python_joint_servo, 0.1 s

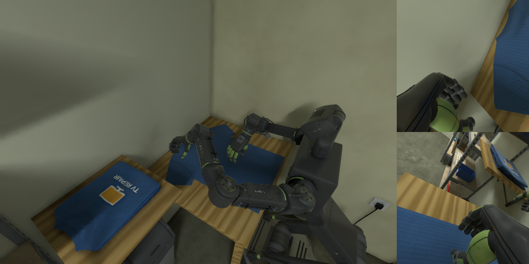R joints 78 12 -52 114 77 -92 21, 355 69 999, 1 0 -100, 31 95 1, 37, tips 15 21 124, 21 73 125, 4 73 125, -12 74 122, -27 76 109. L joints 114 41 -98 85 73 -72 19, 616 249 1042, 15 36 -92, -94 35 -2, 37, tips 15 -21 124, 21 -73 125, 4 -73 125, -12 -74 122, -28 -76 109. Torso joints 313. Base. Camera 107 793 1745, 46 -65 -60, -83 -56 -2
right.servo_j([1.364, 0.216, -0.912, 1.992, 1.342, -1.613, 0.367])
right.gripper.move(0.037)
right.move_thumb(0.015, 0.021, 0.124)
right.move_index(0.021, 0.073, 0.125)
right.move_middle(0.004, 0.073, 0.125)
right.move_ring(-0.012, 0.074, 0.122)
right.move_little(-0.027, 0.076, 0.109)
left.servo_j([1.997, 0.717, -1.712, 1.483, 1.281, -1.253, 0.325])
left.gripper.move(0.037)
left.move_thumb(0.015, -0.021, 0.124)
left.move_index(0.021, -0.073, 0.125)
left.move_middle(0.004, -0.073, 0.125)
left.move_ring(-0.012, -0.074, 0.122)
left.move_little(-0.028, -0.076, 0.109)
torso.move(0.313)
base.move(0.000, 0.000, 0.000)

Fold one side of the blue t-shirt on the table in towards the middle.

right.servo_j([1.377, 0.160, -0.970, 1.985, 1.380, -1.554, 0.321])
right.move_thumb(0.015, 0.020, 0.124)
right.move_little(-0.028, 0.077, 0.109)
left.servo_j([1.930, 0.742, -1.726, 1.490, 1.249, -1.128, 0.216])
left.move_thumb(0.015, -0.020, 0.124)
left.move_ring(-0.012, -0.075, 0.122)
left.move_little(-0.028, -0.077, 0.109)
